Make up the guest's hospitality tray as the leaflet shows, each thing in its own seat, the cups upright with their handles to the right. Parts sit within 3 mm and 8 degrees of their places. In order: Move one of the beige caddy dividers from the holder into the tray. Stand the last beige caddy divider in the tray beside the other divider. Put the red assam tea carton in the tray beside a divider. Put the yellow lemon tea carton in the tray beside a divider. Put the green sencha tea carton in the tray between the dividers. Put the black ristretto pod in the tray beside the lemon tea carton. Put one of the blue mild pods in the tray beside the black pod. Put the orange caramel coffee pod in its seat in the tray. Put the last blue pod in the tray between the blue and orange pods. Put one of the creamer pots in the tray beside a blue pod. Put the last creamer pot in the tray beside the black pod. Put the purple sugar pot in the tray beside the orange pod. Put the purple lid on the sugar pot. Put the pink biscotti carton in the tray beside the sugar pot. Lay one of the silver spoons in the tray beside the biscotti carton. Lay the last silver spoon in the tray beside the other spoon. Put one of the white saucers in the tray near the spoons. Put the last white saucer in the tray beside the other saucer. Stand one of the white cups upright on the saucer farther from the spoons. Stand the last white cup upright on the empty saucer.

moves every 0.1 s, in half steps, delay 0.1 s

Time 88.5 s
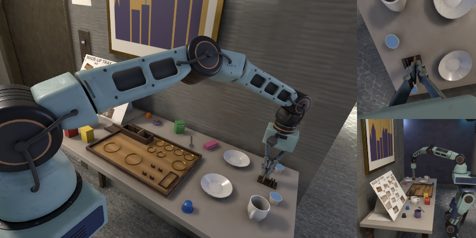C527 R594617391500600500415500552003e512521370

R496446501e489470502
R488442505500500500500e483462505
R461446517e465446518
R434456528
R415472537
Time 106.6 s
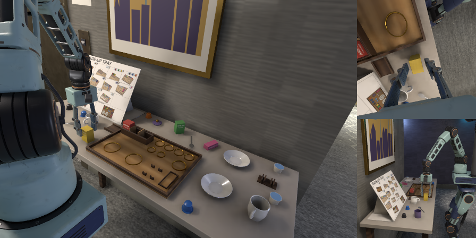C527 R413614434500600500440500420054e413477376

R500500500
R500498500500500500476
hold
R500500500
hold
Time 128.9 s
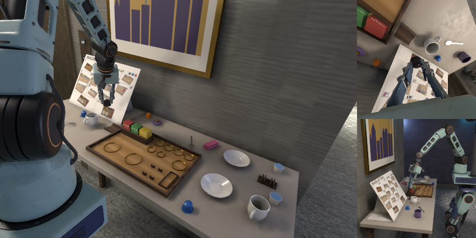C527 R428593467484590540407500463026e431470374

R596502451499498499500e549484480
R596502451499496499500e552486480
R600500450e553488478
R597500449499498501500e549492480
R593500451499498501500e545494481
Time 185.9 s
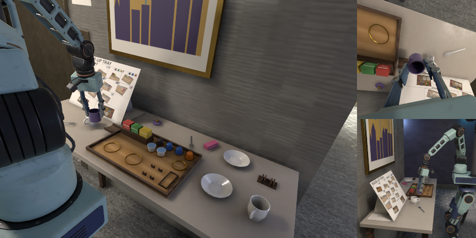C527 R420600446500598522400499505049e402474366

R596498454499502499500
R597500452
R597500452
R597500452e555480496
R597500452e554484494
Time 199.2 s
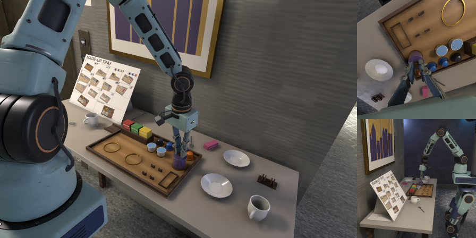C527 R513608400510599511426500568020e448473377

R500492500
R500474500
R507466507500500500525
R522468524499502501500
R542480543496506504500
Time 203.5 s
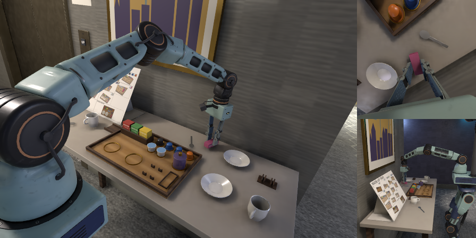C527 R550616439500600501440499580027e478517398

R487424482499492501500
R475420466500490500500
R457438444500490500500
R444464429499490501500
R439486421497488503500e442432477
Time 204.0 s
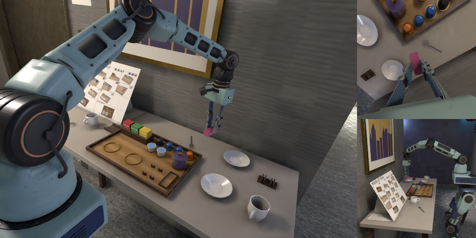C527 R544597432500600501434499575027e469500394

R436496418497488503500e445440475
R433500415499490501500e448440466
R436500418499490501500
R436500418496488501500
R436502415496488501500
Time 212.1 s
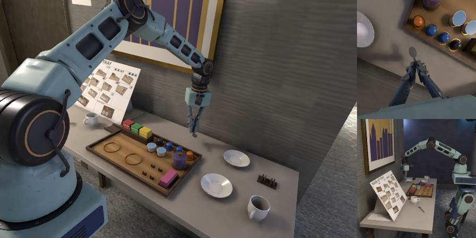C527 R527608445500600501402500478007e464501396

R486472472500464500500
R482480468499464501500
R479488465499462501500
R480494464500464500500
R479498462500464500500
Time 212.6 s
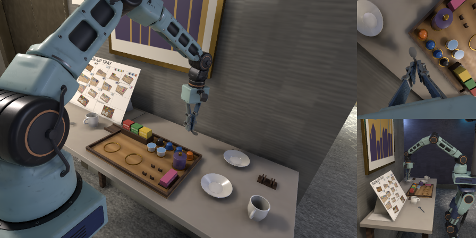C527 R522602437500600501417500445007e462490389

R478500461499462501500e492470480
R478500464499464501500e492474480
R478500464499464501500e495472477
R479500462500462500500e498472474
R479500462500462500500e497472473
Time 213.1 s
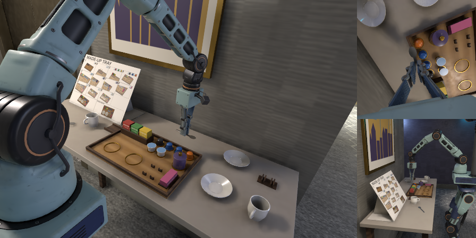C527 R516602426499600501441500419007e460481383

R478500461499464501500e498476474
R479500462499464501500e500476473
R478500464499462501500e500478473
R479500462499462501500e499478472
R478500461500464503500e499478472
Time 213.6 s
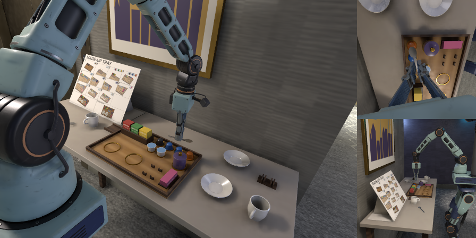C527 R510602416499600500473500404007e460474375

R479500462501464501500
R478500464500462500500
R478500464499462501500
R479500462499462501500
R479500462499464501500
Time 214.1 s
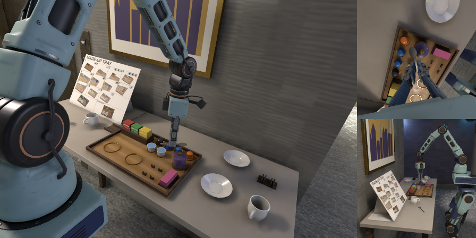C527 R504602406498600500509500400007e460468367

R478500464500464500500
R479500462500464500500
R479500462499464501500e507484466
R479506462499464501500e519486467
R482514465499462501500e524490470
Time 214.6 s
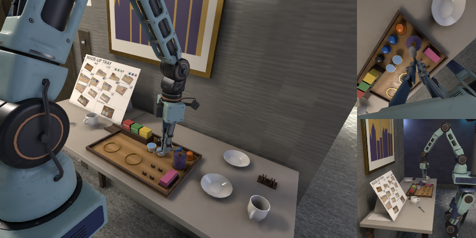C527 R498602395498600499542500409007e460463359

R483524469499462501500e528498477
R486530475500464500500e532504487
R487536480500464500500e536508495
R491538484500464500500e540514499
R493536490500466503500e538516503
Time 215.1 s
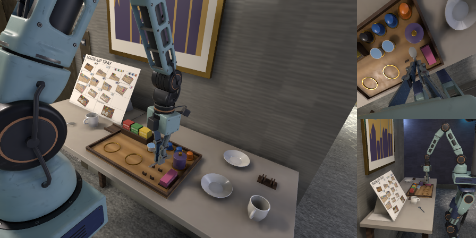C527 R494610388499600498571499430007e468463354

R497530494500472503500e532516506
R499522499500480500500e524512505
R499516499500486500500e517508504
R499508499e508504503
Re503502500
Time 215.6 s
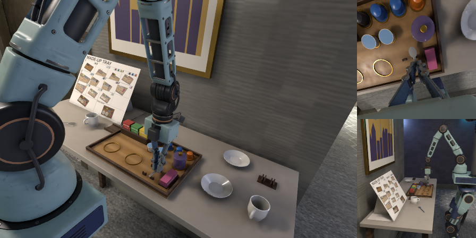C527 R493616387498600497585500447007e476467355

R501500501501500499500
hold
hold
R499508499
R496516498500502500500
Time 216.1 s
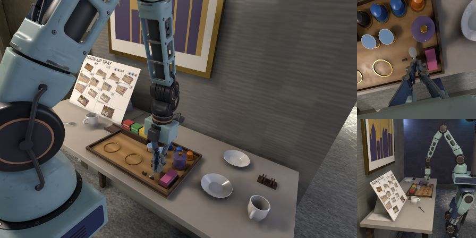C527 R493617387499600498585500447007e476467355

R497518500e512510508
R499514501e515510505
R500508500e508504503
Re501502501
hold
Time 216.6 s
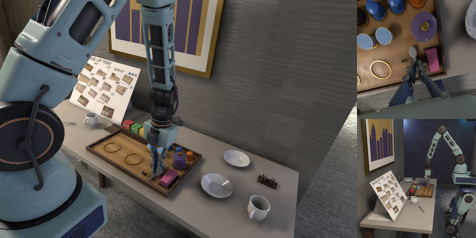C527 R492620387499600498584500446007e478469357

hold
R500504500500500500510
hold
hold
hold
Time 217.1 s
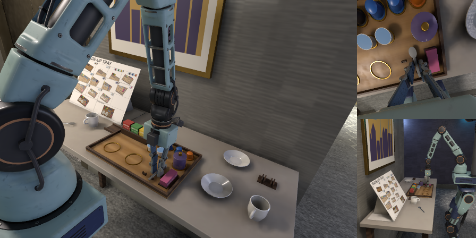C527 R492620387498600498584500446017e479469357

R500496500
R500482500e498488480
R496464501e494480467
R478454512500506500500e485474465
R455454528500514500503e469476477
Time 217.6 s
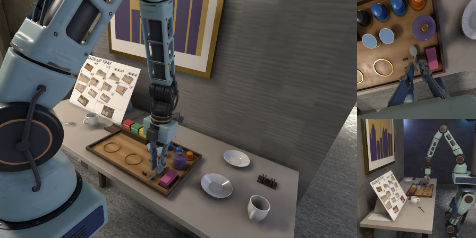C527 R490614388498600498583500444017e477466351

R434464544500518500500e456482499
R420476551500518500500e454490518
R414488554500520500500
R411496557500520500500
R411498557500520500500
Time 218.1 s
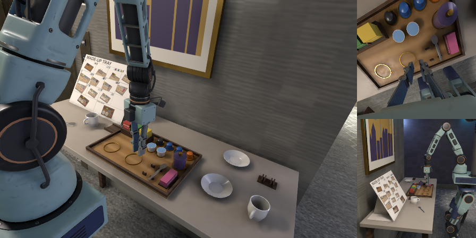C527 R471608400499600498573499432020e466463354

R411500557501520501500
R411500557503520500500
R411500557503520500500
R410500555501520501500
R412500555501520501500
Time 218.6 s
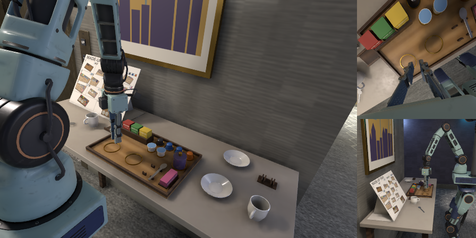C527 R445607417499600499557499418020e453466367

R411500557501520501500
R412500555500520500500
R412500555500520500500e446522536
R411500557503520500500
R412500555503520500500
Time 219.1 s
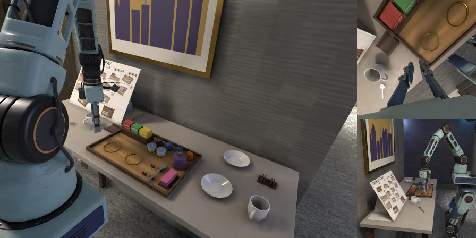C527 R423607432499600499542499409020e442471376

R412500555503520500500
R411500557501520501500
R410500555500520500500
R411504557501520499500
R412508555503518500500
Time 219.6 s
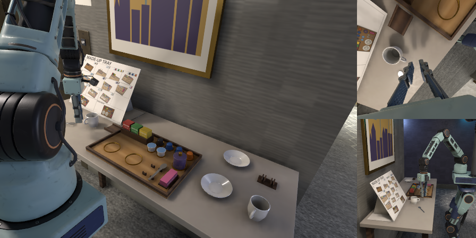C527 R398607447500600499524499403020e428481385

R412514555503518500500
R417522554501520501500
R428530546501518501500
R443534536503514500500
R464532522503510500500
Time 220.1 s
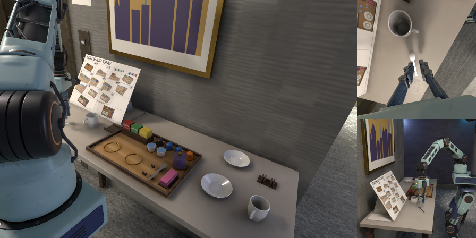C527 R376613461500600499507499400020e414498394

R480528513501508501500
R494516505501504501500
hold
hold
R501500501
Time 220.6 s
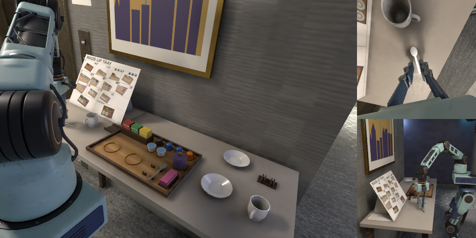C527 R372618464500600500502500400020e409506396

hold
R500508500
R496518498500502500500
R496526498500504500500
R499526499
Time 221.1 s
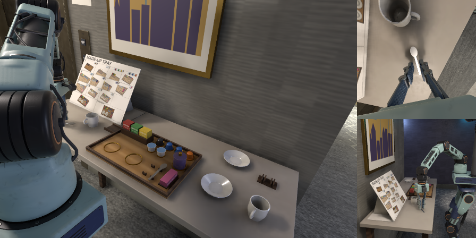C527 R372621464500600500501500400020e409507397

R500516500
R500506500
R500504500500500500497
hold
R500504500500500500490
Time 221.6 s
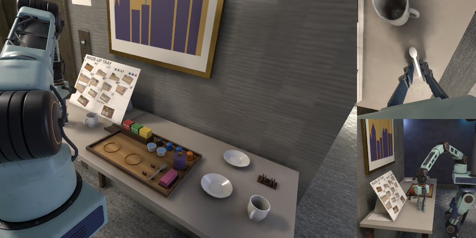C527 R372623464500600500500500400019e409509397

R500504500500500500491
R500502500500500500495
hold
hold
R500502500500500500497
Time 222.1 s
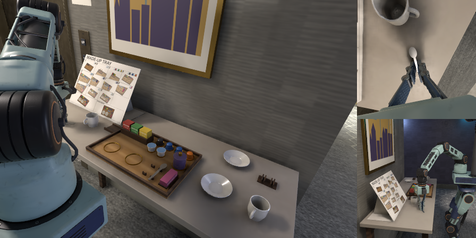C527 R372624464500600500500500400008e409509397

hold
hold
R500484500
R501464499
R506446497500496500500
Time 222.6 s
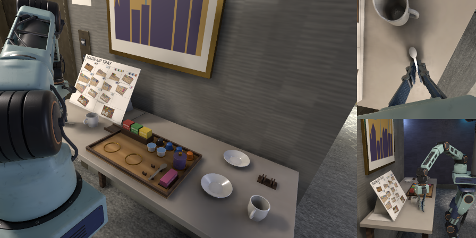C527 R372621464500600500500500400007e409508397

R515442489500492500500
R539448475500486500500
R564458461500482500500e540426469
R582476450500480500500
R587490448497480500500
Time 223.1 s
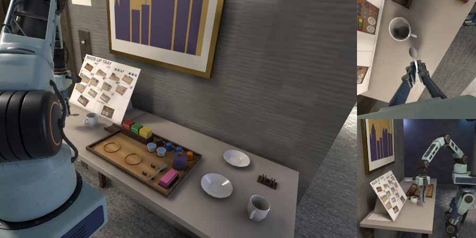C527 R383608457500600501512501401007e416493391

R589498446497478500500
R590500445497478500500
R589500443499480501500
R590500445500480500500
R588500445499478499500
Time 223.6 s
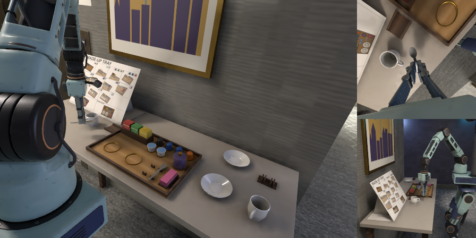C527 R407608441499600500531501405007e431478383

R586500446497480500500
R590502445497480500500
R590500445497478500500
R589500446499478499500
R587500448499480499500e538478465
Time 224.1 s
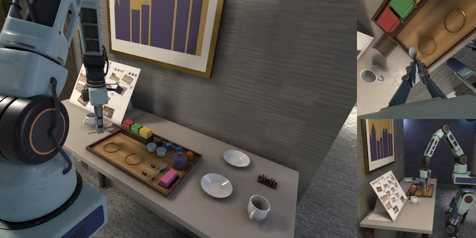C527 R431608426498600500550500414007e446470374

R589500443497480500500e538482465
R589500443499480501500
R589500446500480500500
R589500446499478499500
R589500446497478500500
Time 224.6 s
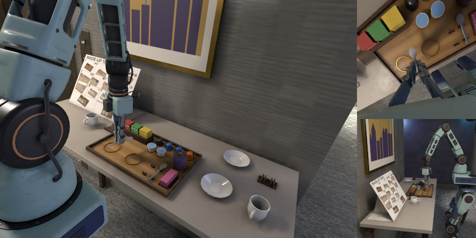C527 R456608411498600499566501425007e458465363

R588500445497480500500
R588502445499480499500
R586508446499480499500
R573522455499482499500
R554534467499484499500
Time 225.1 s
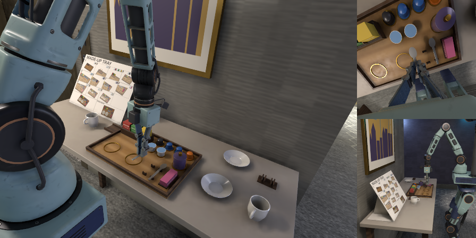C527 R479609396498600498579500439007e470464353

R533538480499488499500
R516532491500492500500
R503516497
R501504499
R500500500499500499500
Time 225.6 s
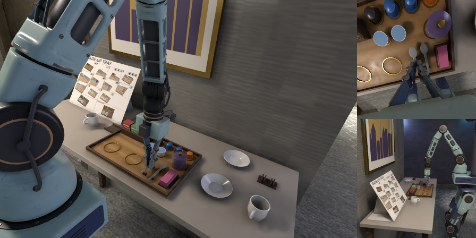C527 R485617392498600498584500446007e477468355

hold
hold
R499508499
R499516499
R500518500
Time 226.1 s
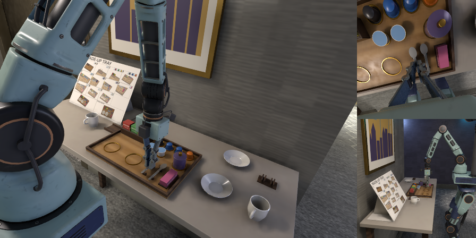C527 R485618392499600497584499446007e477468356

R501514501
hold
hold
R499504499501500501510
hold
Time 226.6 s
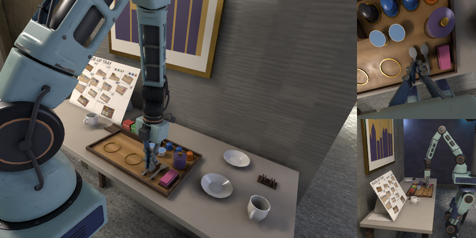C527 R485620392499600497584500446007e478470358

R500502500
hold
R500496500
R500482500
R500466500500500500540
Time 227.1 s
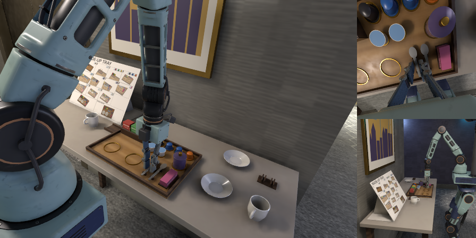C527 R485620392498600498584500446017e479470358

R507450502500506500540
R518442505500516500540
R540440512500524500540
R563446519500530500540
R584460524500534500540
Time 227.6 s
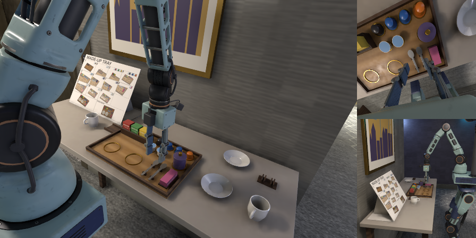C527 R492605393499600498576500435057e475464348

R592480527500534500540
R598492527501534499540
R596498526501532499532
R599500529500534497500
R596502529500532497500
